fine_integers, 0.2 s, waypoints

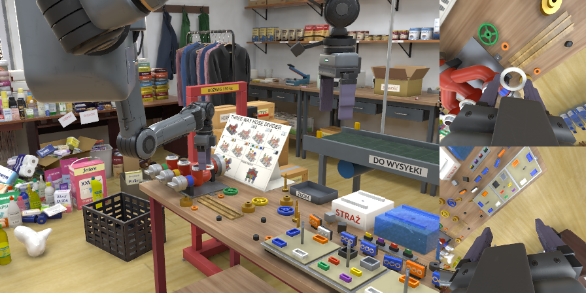R 529 -78 453, 0 0 -100, 0 -100 0, 94. L 296 561 144, 0 -1 -100, -39 -92 1, 52. Base. Camera 160 -923 606, 13 96 -25, 99 -13 -2
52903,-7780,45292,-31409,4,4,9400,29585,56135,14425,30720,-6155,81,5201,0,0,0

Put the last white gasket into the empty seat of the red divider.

52849,-7817,45245,-31416,4,9,9400,26404,62513,16926,31037,-4540,-21,4233,8,4,1
